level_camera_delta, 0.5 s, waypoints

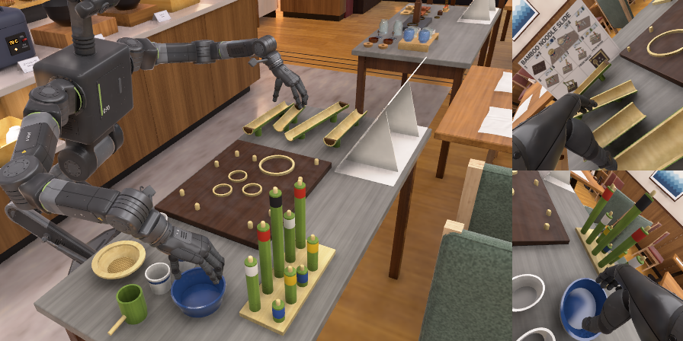R -177 717 712, 0 100 -1, 100 0 8, 69, tips 15 4 125, 21 90 126, 4 86 126, -12 89 122, -28 90 109. L 74 701 1554, 0 100 0, -80 0 59, 96, tips 15 12 123, 21 -106 124, 4 -106 125, -13 -107 122, -28 -104 102. Base. Camera 801, -3 54 84, 100 6 0

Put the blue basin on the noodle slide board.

R499517498500499500527t502466488i500530489m500537487r500534488l500528483 L500500500 B500500500
